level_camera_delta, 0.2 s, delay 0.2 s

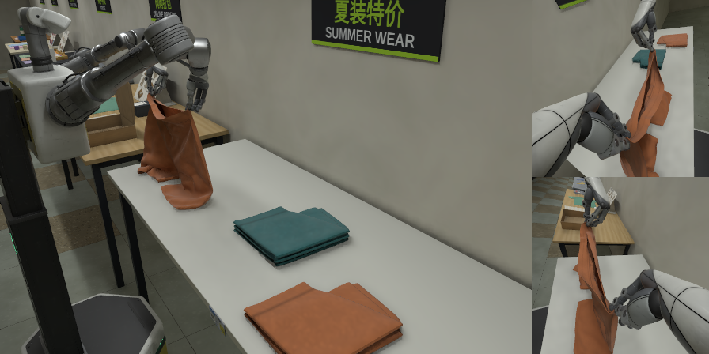R -295 418 1617, -29 94 -20, 11 24 96, 0, tips 21 60 129, 31 62 138, 5 46 130, -11 49 129. L -498 418 1900, -27 94 -20, -95 -23 20, 0, tips 17 -41 135, 26 -53 135, 9 -55 137, -11 -51 132. Base. Camera 1587, -2 40 92, 100 4 0

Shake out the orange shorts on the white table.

R539548528502507494500t501519488i488469487m500500500r500500500 L538549528505493497500t505460480i492521489m497513492r500499500 B500500500
